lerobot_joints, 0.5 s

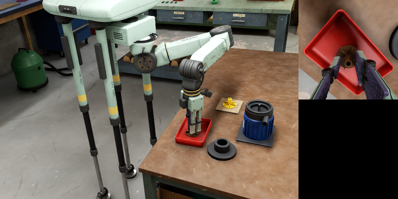R joints -39 103 82 124 75 89 -147, 580 -164 40, 1 0 -100, 88 -48 1, 31. Torso joints 618. Base. Camera 1107 -1028 752, -56 66 -50, 79 61 -8
{"j1.pos": -39.0, "j2.pos": 102.7, "j3.pos": 82.0, "j4.pos": 124.3, "j5.pos": 75.4, "j6.pos": 89.3, "j7.pos": -147.3, "grip.pos": 26, "t1.pos": 618.0, "forward.pos": 0.0, "left.pos": 0.0, "turn_left.pos": 0.0}

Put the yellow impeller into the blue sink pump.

{"j1.pos": -46.4, "j2.pos": 106.7, "j3.pos": 73.5, "j4.pos": 125.5, "j5.pos": 70.5, "j6.pos": 93.6, "j7.pos": -143.1, "grip.pos": 28, "t1.pos": 618.0, "forward.pos": 0.1, "left.pos": 0.0, "turn_left.pos": 0.0}
